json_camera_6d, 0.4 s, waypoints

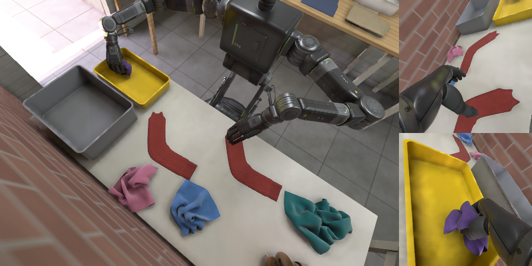R -428 -353 1071, -7 42 90, 17 90 -41, 12, tips 15 32 125, 21 60 126, 4 59 125, -12 54 122, -28 55 109. L 171 2 798, -7 42 90, 97 -18 16, 89, tips 15 5 124, 21 -99 125, 3 -99 125, -12 -99 122, -27 -99 105. Base. Camera 892, 7 -42 -90
{"right": {"position": [-0.428, -0.353, 1.071], "rotation": [0.983, -0.121, 0.136, 0.167, 0.899, -0.406], "gripper": 0.012, "thumb": [0.015, 0.032, 0.125], "index": [0.021, 0.060, 0.126], "middle": [0.004, 0.059, 0.125], "ring": [-0.012, 0.054, 0.122], "little": [-0.028, 0.055, 0.109]}, "left": {"position": [0.171, 0.002, 0.798], "rotation": [-0.232, -0.888, 0.396, 0.970, -0.181, 0.161], "gripper": 0.089, "thumb": [0.015, 0.005, 0.124], "index": [0.021, -0.099, 0.125], "middle": [0.003, -0.099, 0.125], "ring": [-0.012, -0.099, 0.122], "little": [-0.027, -0.099, 0.105]}, "base": [0.000, 0.000, 0.000]}

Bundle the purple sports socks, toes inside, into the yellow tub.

{"right": {"position": [-0.430, -0.344, 1.089], "rotation": [0.983, -0.121, 0.137, 0.167, 0.899, -0.405], "gripper": 0.000, "thumb": [0.015, 0.036, 0.124], "index": [0.021, 0.058, 0.125], "middle": [0.004, 0.058, 0.125], "ring": [-0.013, 0.053, 0.121], "little": [-0.027, 0.055, 0.109]}, "left": {"position": [0.171, 0.002, 0.798], "rotation": [-0.232, -0.889, 0.395, 0.970, -0.181, 0.162], "gripper": 0.088, "thumb": [0.015, 0.005, 0.124], "index": [0.021, -0.099, 0.125], "middle": [0.004, -0.099, 0.125], "ring": [-0.012, -0.099, 0.122], "little": [-0.027, -0.100, 0.105]}, "base": [0.000, 0.000, 0.000]}
